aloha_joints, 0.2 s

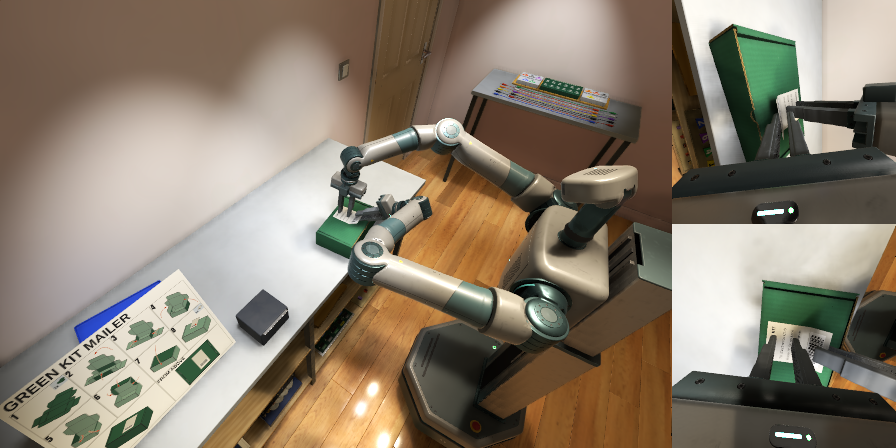R joints 110 5 -118 61 -62 76 -42, 741 -24 948, 5 0 -100, -100 -1 -5, 29. L joints 94 13 -99 115 -143 95 15, 673 -25 959, 82 1 -57, 57 1 82, 13. Torso joints 616. Base. Camera 339 799 1845, 32 -60 -73, -86 -51 4
[1.647, 0.227, -1.720, 2.012, -2.496, 1.666, 0.257, 0.10, 1.917, 0.093, -2.068, 1.072, -1.081, 1.327, -0.740, 0.22, 0.616, 0.000, 0.000, 0.000]

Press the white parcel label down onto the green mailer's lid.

[1.648, 0.226, -1.718, 2.018, -2.495, 1.672, 0.260, 0.10, 1.909, 0.092, -2.072, 1.076, -1.087, 1.314, -0.735, 0.22, 0.616, 0.000, 0.000, 0.000]
